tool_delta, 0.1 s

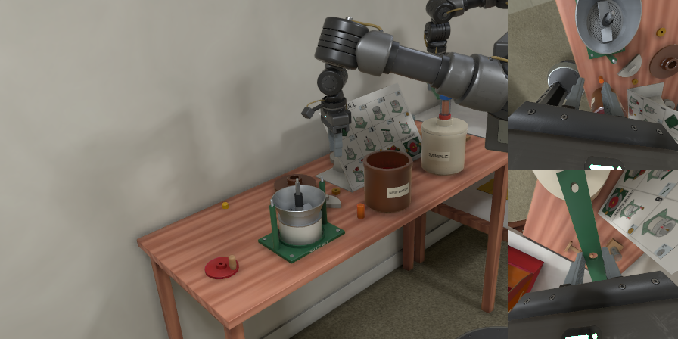R 619 647 1929, 1 100 0, -99 1 11, 32. L 169 625 1389, 0 100 0, -19 0 98, 33. Base. Camera 1707, -5 43 90, 99 11 0

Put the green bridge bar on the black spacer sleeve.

R526553492500500520469 L501500500500500500500 B500500500
